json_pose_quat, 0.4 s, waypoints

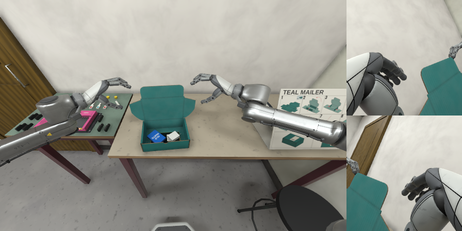R 635 -146 1100, 30 71 -64, 54 42 73, 83, tips 11 1 134, 25 101 136, 7 100 136, -11 101 132. L 613 197 1101, 39 -67 -64, -59 35 -73, 83, tips 11 -1 134, 25 -101 135, 7 -100 135, -11 -101 132. Base. Camera 138 -3 1425, 73 -3 -69, -5 -100 0
{"right": {"position": [0.635, -0.146, 1.100], "rotation": [0.014, 0.328, 0.843, 0.425], "gripper": 0.083, "thumb": [0.011, 0.001, 0.134], "index": [0.025, 0.101, 0.136], "middle": [0.007, 0.100, 0.136], "ring": [-0.011, 0.101, 0.132]}, "left": {"position": [0.613, 0.197, 1.101], "rotation": [0.039, -0.378, 0.822, -0.424], "gripper": 0.083, "thumb": [0.011, -0.001, 0.134], "index": [0.025, -0.101, 0.135], "middle": [0.007, -0.100, 0.135], "ring": [-0.011, -0.101, 0.132]}, "base": [0.000, 0.000, 0.000]}

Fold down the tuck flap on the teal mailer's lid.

{"right": {"position": [0.634, -0.094, 1.092], "rotation": [0.016, 0.332, 0.842, 0.425], "middle": [0.007, 0.101, 0.136]}, "left": {"position": [0.618, 0.145, 1.094], "gripper": 0.082, "thumb": [0.010, -0.002, 0.134]}}
